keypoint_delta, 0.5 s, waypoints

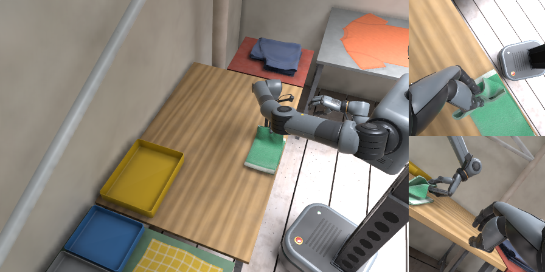R 558 1155 1188, -58 77 29, -69 -64 33, 23, tips 17 27 124, 25 67 124, 6 67 125, -14 67 121. L 327 1165 1056, -16 65 -75, -25 -76 -60, 1, tips 17 -33 125, 24 -51 125, 6 -50 124, -13 -48 121. Base. Camera 1234, 0 75 66, 100 0 0

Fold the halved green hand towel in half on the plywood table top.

R500500500503503498497497501t500500500i500500500m500500500r500500500 L477502513517497494517490488t504467486i498518492m500508496r500500500 B500500500
